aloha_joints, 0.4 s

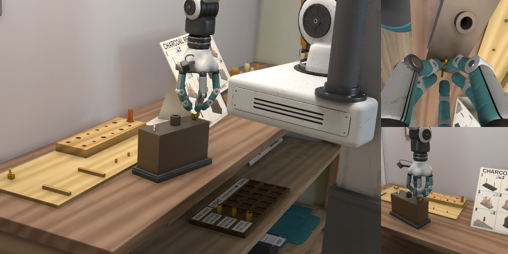R joints 9 22 128 0 30 25, 458 -64 159, 0 0 -100, 83 -56 0, 24, tips 0 -20 147, 19 -6 147, 12 16 147, -12 16 146, -19 -6 146. Torso joints 745. Base. Camera -531 1188 580, 60 -75 -29, -77 -64 6
[0.159, 0.389, 2.238, -0.003, 0.516, 0.436, 0.15, 0.000, -0.020, 0.147, 0.019, -0.006, 0.147, 0.012, 0.016, 0.147, -0.012, 0.016, 0.146, -0.019, -0.006, 0.146, 0.745, 0.000, 0.000, 0.000]

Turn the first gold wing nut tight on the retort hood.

[0.160, 0.384, 2.247, 0.004, 0.517, -0.441, 0.15, 0.000, -0.020, 0.147, 0.018, -0.006, 0.146, 0.012, 0.016, 0.147, -0.012, 0.015, 0.146, -0.019, -0.007, 0.146, 0.745, 0.000, 0.000, 0.000]
